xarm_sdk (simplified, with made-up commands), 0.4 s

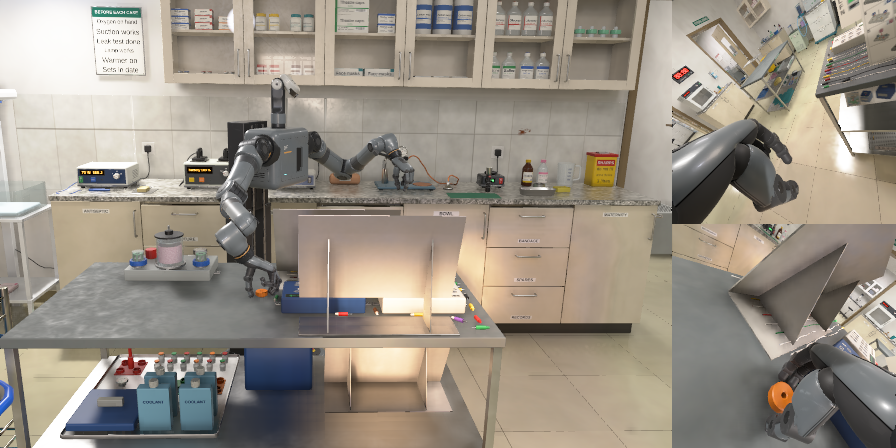R 400 -661 18, 0 0 -100, 58 82 0, 50, tips 17 13 123, 27 80 125, 6 80 125, -13 41 66. L 520 286 221, 1 0 -100, -95 30 -1, 12, tips 17 -27 123, 25 -66 125, 6 -44 75, -13 -40 67. Base. Camera 1360 -2064 656, -43 87 -24, 89 45 2
right.set_servo_cartesian([400.1, -660.5, 18.1, -179.9, 0.1, 144.7])
right.set_gripper_position(446)
right.move_thumb(16.6, 13.3, 123.4)
right.move_index(26.6, 80.2, 124.7)
right.move_middle(5.6, 80.1, 124.6)
right.move_ring(-13.1, 40.6, 66.3)
left.set_servo_cartesian([519.7, 286.1, 221.5, -179.7, 0.3, -107.5])
left.set_gripper_position(106)
left.move_thumb(17.0, -26.7, 123.3)
left.move_index(25.3, -66.3, 125.0)
left.move_middle(5.6, -44.0, 74.5)
left.move_ring(-13.1, -40.0, 66.6)
base.move(0.0, 0.0, 0.0)

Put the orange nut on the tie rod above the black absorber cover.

right.set_servo_cartesian([400.2, -660.7, 18.2, -179.9, 0.1, 144.7])
right.set_gripper_position(322)
right.move_thumb(16.7, 20.3, 123.5)
right.move_index(26.3, 72.0, 124.8)
right.move_middle(5.6, 71.7, 124.6)
right.move_ring(-13.3, 40.6, 66.4)
left.set_servo_cartesian([519.9, 286.1, 221.7, -179.7, 0.3, -107.5])
left.set_gripper_position(108)
left.move_thumb(17.1, -26.5, 123.3)
left.move_index(25.5, -66.3, 125.0)
left.move_middle(5.6, -43.8, 74.1)
left.move_ring(-13.3, -40.0, 66.0)
base.move(-0.3, 0.0, 0.0)
